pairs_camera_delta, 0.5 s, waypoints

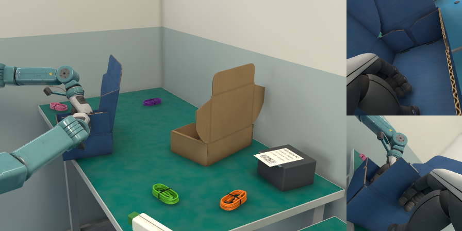R -273 71 1202, 0 58 82, 0 -82 58, 34, tips 15 21 124, 21 71 125, 4 70 125. L -324 67 1403, -6 98 19, -77 -16 62, 26, tips 14 -26 124, 21 -67 126, 5 -67 125. Base. Camera 1374, 0 -94 -35

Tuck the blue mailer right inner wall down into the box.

R: position x=-3 y=-15 z=+47 rotation rx=-1.6 ry=-14.9 rz=-5.6 grip=+5 thumb thumb_x=+0 thumb_y=+0 thumb_z=+0 index index_x=+1 index_y=+4 index_z=+0 middle middle_x=+0 middle_y=+7 middle_z=+1 | L: position x=-1 y=+12 z=+5 rotation rx=-0.5 ry=+0.1 rz=+0.1 grip=+4 thumb thumb_x=-4 thumb_y=+4 thumb_z=+1 index index_x=+0 index_y=+0 index_z=+0 middle middle_x=-1 middle_y=-1 middle_z=+0 | base forward=+0 left=+0 turn_left=+0.0
